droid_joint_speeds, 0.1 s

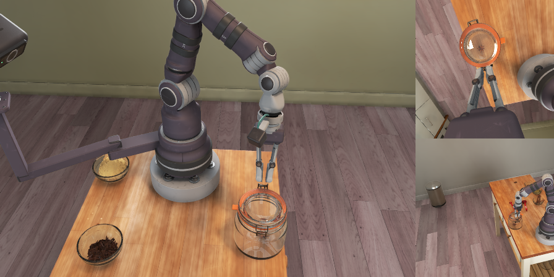R joints -33 7 10 125 17 43 60, 189 109 144, 17 -10 -98, -48 -88 0, 6. Camera 637 -172 647, -73 27 -62, 35 94 -2

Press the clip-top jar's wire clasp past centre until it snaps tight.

[0.00, 0.00, 0.00, 0.00, 0.00, 0.00, 0.00, 0.91]
